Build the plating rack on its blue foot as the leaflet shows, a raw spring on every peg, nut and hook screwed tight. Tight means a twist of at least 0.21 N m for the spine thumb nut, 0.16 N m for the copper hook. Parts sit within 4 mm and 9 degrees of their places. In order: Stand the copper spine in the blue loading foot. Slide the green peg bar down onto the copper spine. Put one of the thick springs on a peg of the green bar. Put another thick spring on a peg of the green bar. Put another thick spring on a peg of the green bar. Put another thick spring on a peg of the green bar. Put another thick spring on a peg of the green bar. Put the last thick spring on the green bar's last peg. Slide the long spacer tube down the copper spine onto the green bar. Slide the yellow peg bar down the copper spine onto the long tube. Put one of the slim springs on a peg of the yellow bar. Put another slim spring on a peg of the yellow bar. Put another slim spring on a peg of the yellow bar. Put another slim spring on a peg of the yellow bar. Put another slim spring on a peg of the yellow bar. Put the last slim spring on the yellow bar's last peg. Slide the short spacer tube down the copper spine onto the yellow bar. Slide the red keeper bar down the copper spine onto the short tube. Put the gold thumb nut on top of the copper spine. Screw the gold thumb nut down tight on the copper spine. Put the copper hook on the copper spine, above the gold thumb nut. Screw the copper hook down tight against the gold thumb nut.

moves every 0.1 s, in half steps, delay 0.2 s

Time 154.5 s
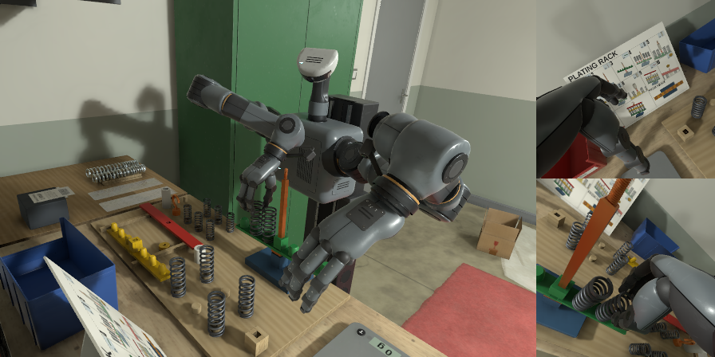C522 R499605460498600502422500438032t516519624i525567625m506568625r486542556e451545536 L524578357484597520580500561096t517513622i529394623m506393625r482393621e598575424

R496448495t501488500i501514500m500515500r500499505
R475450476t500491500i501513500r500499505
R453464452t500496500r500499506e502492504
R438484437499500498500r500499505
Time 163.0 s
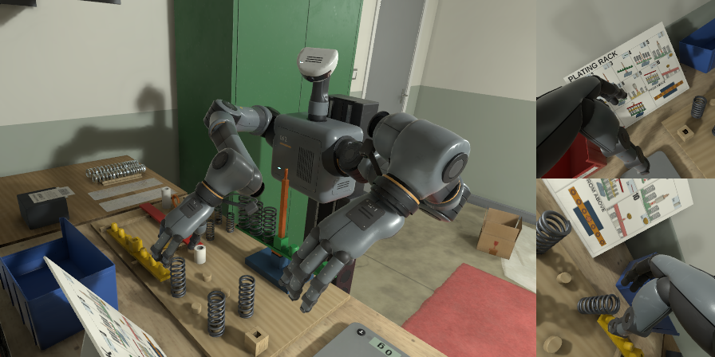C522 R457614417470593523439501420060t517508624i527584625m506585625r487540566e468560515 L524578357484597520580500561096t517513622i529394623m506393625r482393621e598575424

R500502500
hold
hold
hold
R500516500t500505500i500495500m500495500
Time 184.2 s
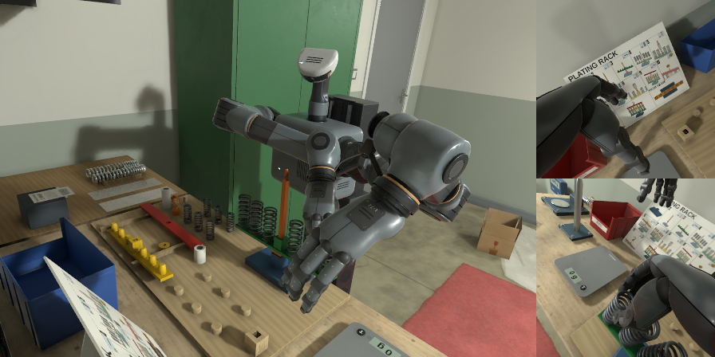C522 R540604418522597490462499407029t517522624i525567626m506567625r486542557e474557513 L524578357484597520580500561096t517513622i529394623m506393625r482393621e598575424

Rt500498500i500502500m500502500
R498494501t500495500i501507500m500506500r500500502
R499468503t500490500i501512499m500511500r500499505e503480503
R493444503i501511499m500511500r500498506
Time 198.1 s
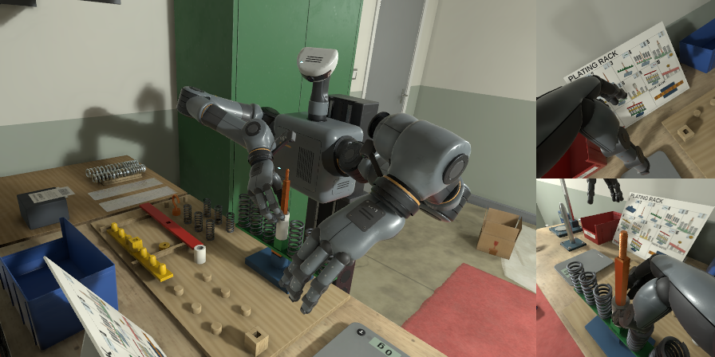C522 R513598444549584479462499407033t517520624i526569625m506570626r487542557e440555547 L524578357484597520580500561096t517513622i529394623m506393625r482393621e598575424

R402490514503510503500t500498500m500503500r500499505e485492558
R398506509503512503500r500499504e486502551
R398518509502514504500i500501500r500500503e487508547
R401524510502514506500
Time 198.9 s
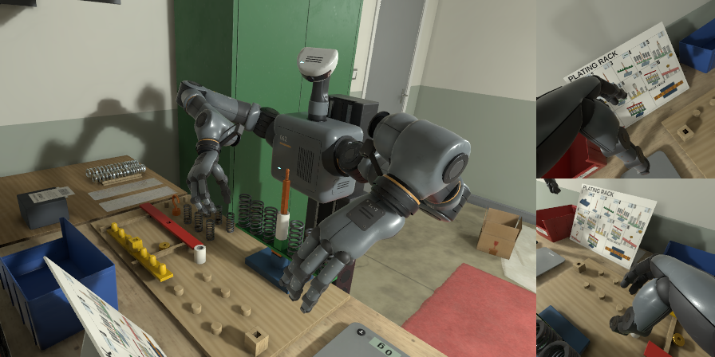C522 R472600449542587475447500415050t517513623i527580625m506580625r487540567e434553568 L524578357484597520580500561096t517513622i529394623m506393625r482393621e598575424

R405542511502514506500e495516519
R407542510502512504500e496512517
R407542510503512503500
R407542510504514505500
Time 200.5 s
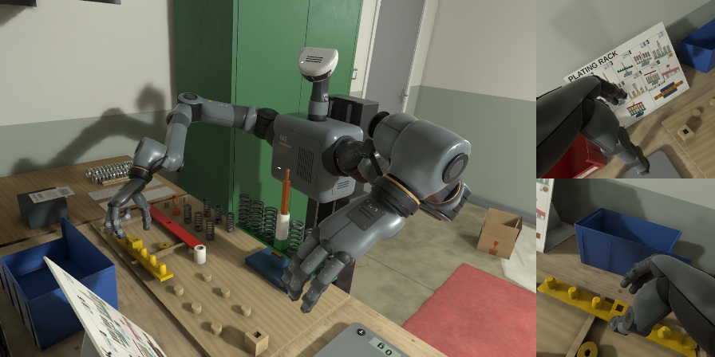C522 R418624454528591471428500430050t517513623i527580625m506580625r487540567e431566575 L524578357484597520580500561096t517513622i529394623m506393625r482393621e598575424

R501538497t500504500i500495500m500495500e498516490
R501538497t500504500i500495500m500495500
R501524497t500504500i500495500m500495500
R500508500500500500500t500504500i500495500m500495500
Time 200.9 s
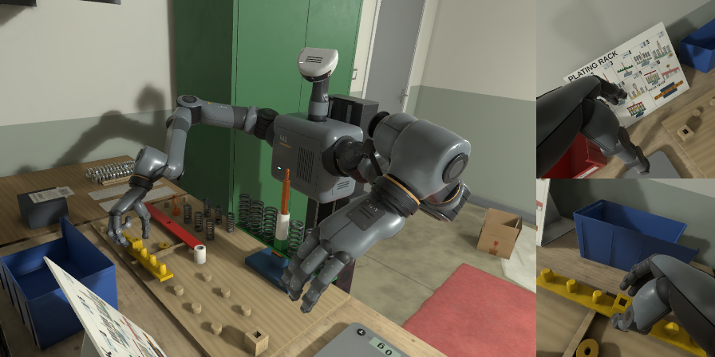C522 R418631453528591471428500430039t517518623i526574625m506574625r487540567e430567574 L524578357484597520580500561096t517513622i529394623m506393625r482393621e598575424

Rt500504500i500495500m500495500
Rt500504500i500495500m500495500
Rt500504500i500495500m500495500
Rt500504500i500495500m500494500
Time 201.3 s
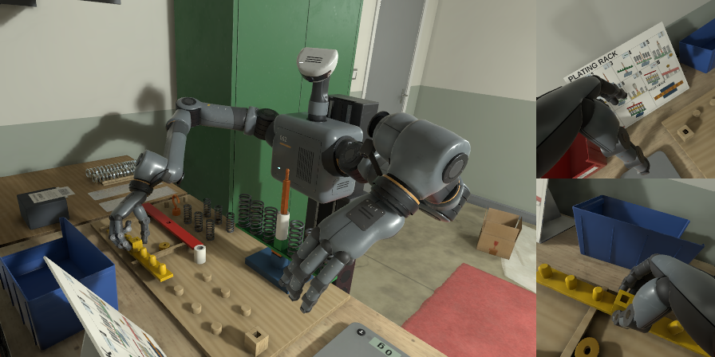C522 R418633453528591471428500430028t517523624i525568625m506568625r487540567e430569573 L524578357484597520580500561096t517513622i529394623m506393625r482393621e598575424

Rt499500500i500499500m500499500
Rt501512497i500495498m500495497r500500499
Rt502524492i499489496m500490494r500500497
Rt504532488i499484495m500485493
R500496500i499485495r500500497
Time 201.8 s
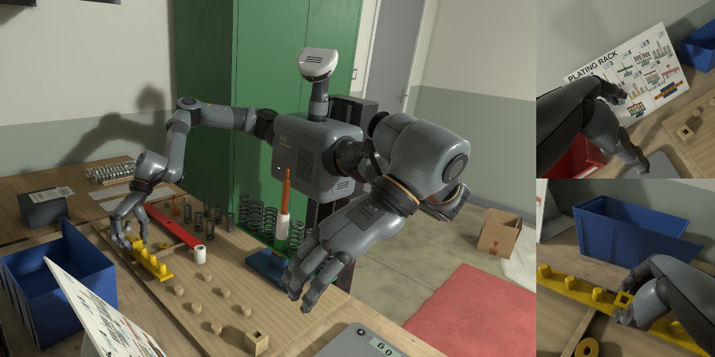C522 R418633453528591471428500430022t517526623i525565624m506565625r487540566e430569573 L524578357484597520580500561096t517513622i529394623m506393625r482393621e598575424

R500486500i499484495m500484494r500500497
R502472499r500500497
R513450499r500500497
R525432498
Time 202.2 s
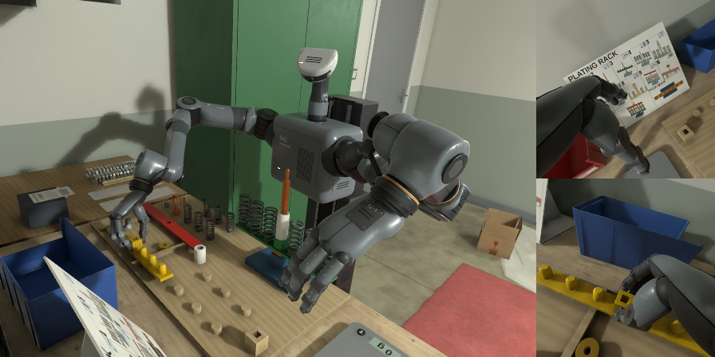C522 R418632453529591471428500430020t517527623i525564625m506564624r487540562e430569574 L524578357484597520580500561096t517513622i529394623m506393625r482393621e598575424

R548424496r500501497
R569424494503498501500e508458499
R577424492e510456494
R577426492r500501498e510460494
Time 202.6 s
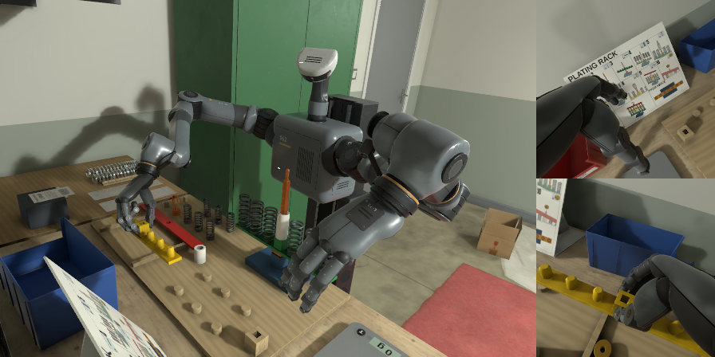C522 R426618452528591471428500430020t517527623i525564625m506564625r487541559e431563575 L524578357484597520580500561096t517513622i529394623m506393625r482393621e598575424

R577428492e511464489
R576426491503500501500e513462484
R577426492e514462481
R577426492e516460481
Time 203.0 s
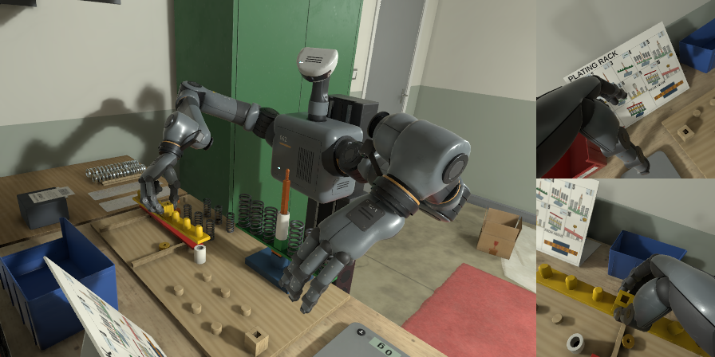C522 R443602451528592472428500430020t517527623i525564625m506564625r487542557e433555573 L524578357484597520580500561096t517513622i529394623m506393625r482393621e598575424

R577426492e519460477
R577428492e522460474
R577428492501500502500e524460473
R574426491e527458470
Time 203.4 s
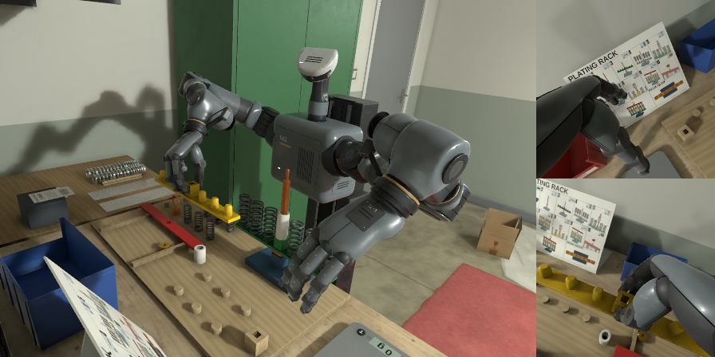C522 R460586449527592473428500430020t517527623i525564625m506564625r487542556e437546569 L524578357484597520580500561096t517513622i529394623m506393625r482393621e598575424

R574426491503498501500e530458468
R577428492e532460468
R581432493e536462466
R585438491e540462464
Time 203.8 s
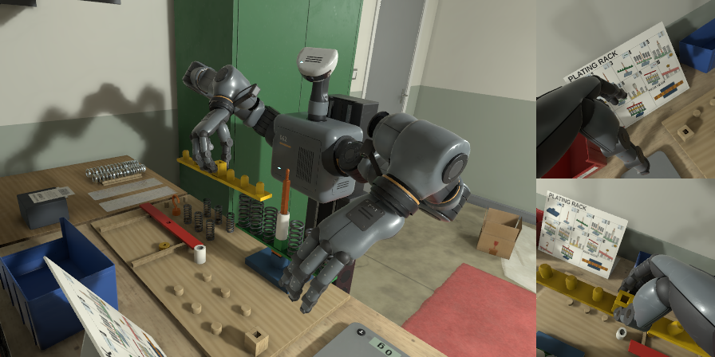C522 R476571447526593474429500430020t517527623i525564625m506564625r487542556e443537563 L524578357484597520580500561096t517513622i529394623m506393625r482393621e598575424

R591450491501500502500e544464460
R596462491e548466459
R600476492e550470458
R598490491e550476458
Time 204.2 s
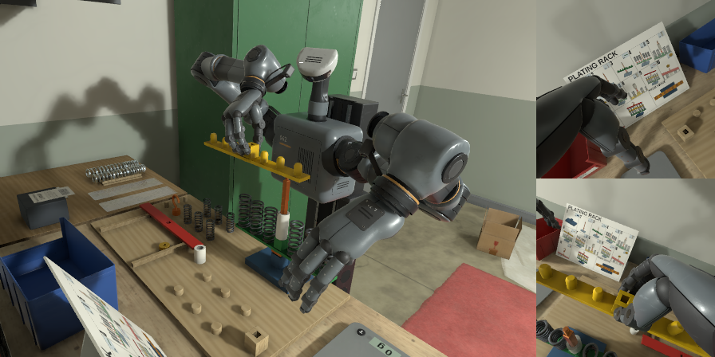C522 R496559446525593474429500430020t517527623i525564625m506564625r487542556e451529555 L524578357484597520580500561096t517513622i529394623m506393625r482393621e598575424

R573508494
R544520497500500500500
R517516500
hold
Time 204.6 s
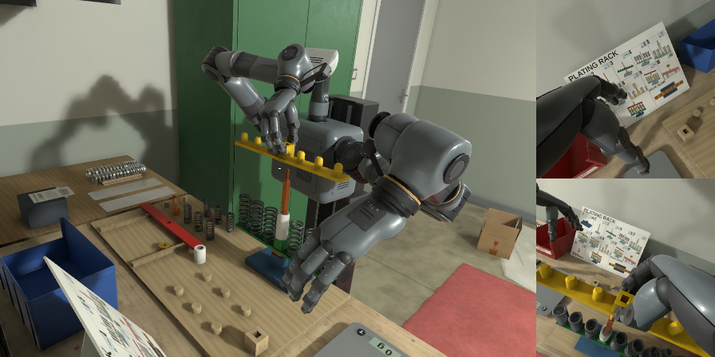C522 R514559444525593475428500430020t517527623i525564625m506564625r487542556e461524546 L524578357484597520580500561096t517513622i529394623m506393625r482393621e598575424

hold
hold
hold
R500502500
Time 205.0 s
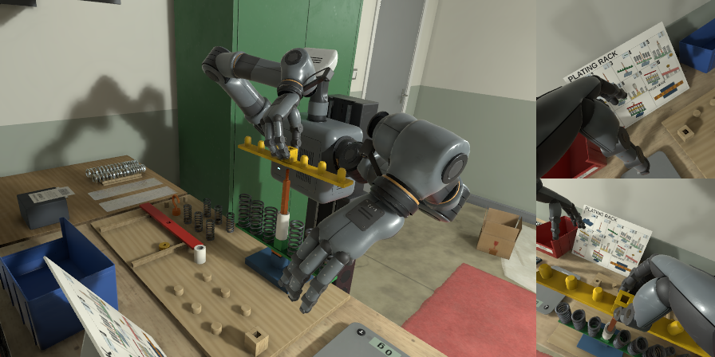C522 R515560444525593475429500430020t517527623i525564625m506564625r487542556e462524545 L524578357484597520580500561096t517513622i529394623m506393625r482393621e598575424

R500508500501500502500
R498510501
R499508503
R499508503
R500510500
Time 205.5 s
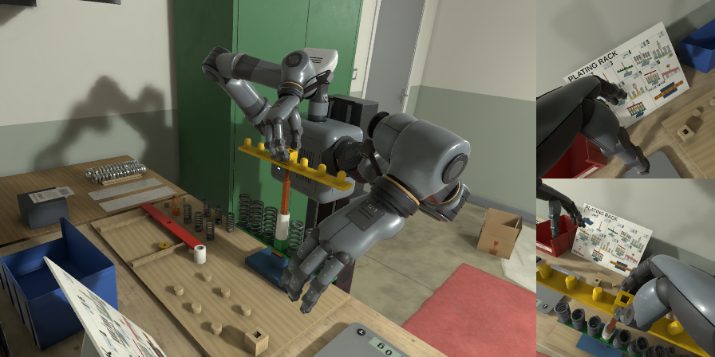C522 R515562444524594475429500430020t517527623i525564625m506564625r487542556e462524545 L524578357484597520580500561096t517513622i529394623m506393625r482393621e598575424

R500510500
R501510502
R501508502
R499508503
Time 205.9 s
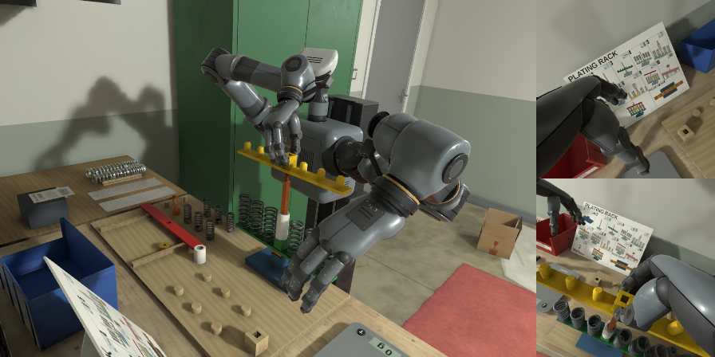C522 R515565444524594475429500430020t517527623i525564625m506564625r487542556e462525544 L524578357484597520580500561096t517513622i529394623m506393625r482393621e598575424

R501508502
R500508500
R500510500
R501510502
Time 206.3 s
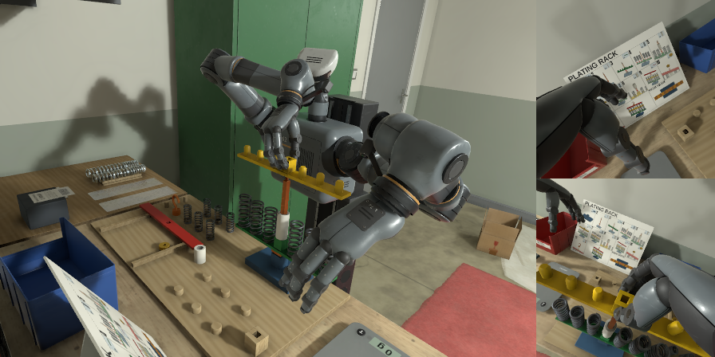C522 R515567444524594475429500430020t517527623i525564625m506564625r487542556e461526544 L524578357484597520580500561096t517513622i529394623m506393625r482393621e598575424

R501508502
R499508503
R498510501
R500510500
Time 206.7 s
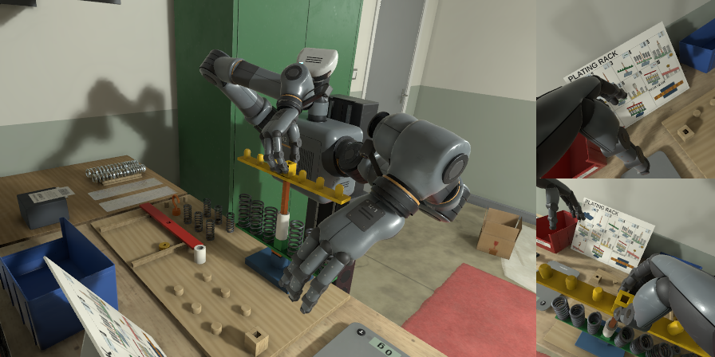C522 R515569444524594475429500430020t517527623i525564625m506564625r487542556e460526544 L524578357484597520580500561096t517513622i529394623m506393625r482393621e598575424

R501508502
R501508502
hold
hold
